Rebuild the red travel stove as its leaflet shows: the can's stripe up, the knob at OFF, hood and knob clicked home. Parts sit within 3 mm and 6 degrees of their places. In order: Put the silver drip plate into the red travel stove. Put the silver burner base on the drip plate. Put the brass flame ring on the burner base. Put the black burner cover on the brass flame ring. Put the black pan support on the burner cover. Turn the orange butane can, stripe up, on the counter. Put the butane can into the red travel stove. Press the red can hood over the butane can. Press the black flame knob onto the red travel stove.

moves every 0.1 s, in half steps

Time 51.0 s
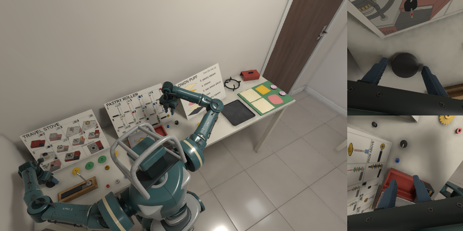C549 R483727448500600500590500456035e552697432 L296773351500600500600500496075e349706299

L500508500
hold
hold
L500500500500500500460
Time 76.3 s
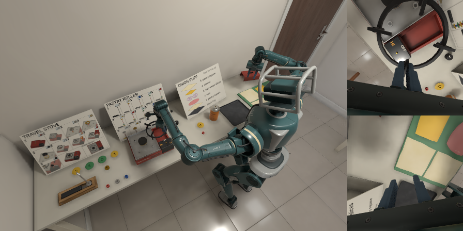C549 R640727535500600500589500455035e710697519 L473729413501600499533500594007e513693353

L385530463e492496528
L400536469e489500533
L418544473
L447540485
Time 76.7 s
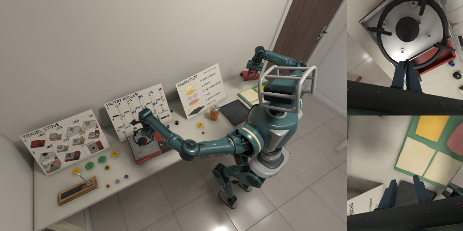C549 R640727535500600500589500455035e710697519 L453738406501600499533500595007e511693359

L470534493
L487522500
L496512501
hold
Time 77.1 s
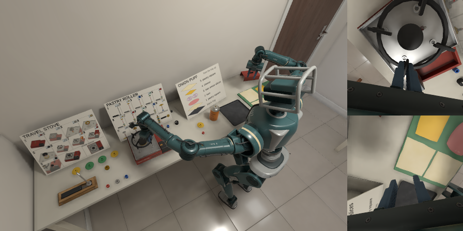C549 R640727535500600500589500455035e710697519 L451743406500600499533501594007e510695361

L500500500
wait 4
L501498502
hold
L501498502
hold
hold
L500500500
L500504500500498500500
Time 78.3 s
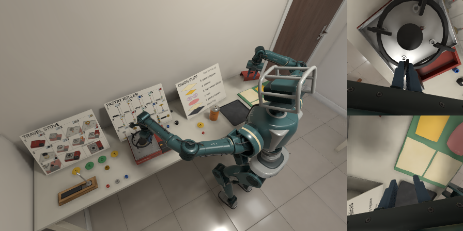C549 R640727535500600500589500455035e710697519 L451743406500600499533500594007e510695361

L500508500
L499510498
L499510498
L500508500
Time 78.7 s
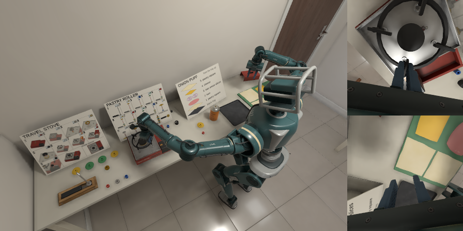C549 R640727535500600500589500455035e710697519 L451745406501600499532500595007e510696360

L502508499
L502508499502498499500
L499508498
L499508498
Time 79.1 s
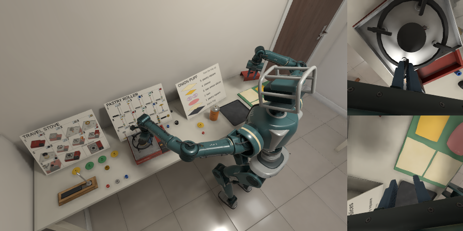C549 R640727535500600500589500455035e710697519 L451747405501600500531500595007e510696360

L500508500
L500508500
L500508500
L500508500
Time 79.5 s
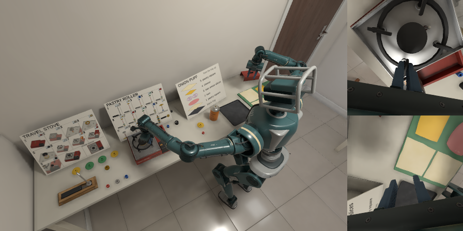C549 R641727535500600500589500455035e710697519 L451749405501600500531500595007e510697360

L500510500
L500512500
L498510501
L500508500
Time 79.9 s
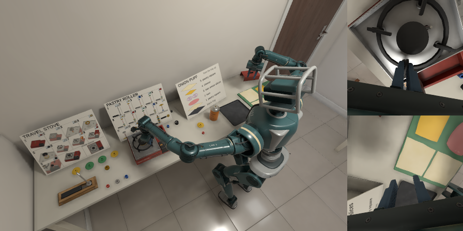C549 R641727535500600500589500455035e710697519 L451751405501600500531500595007e510698359

L500508500
L498500501500500500500
hold
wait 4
L500502500500500500515
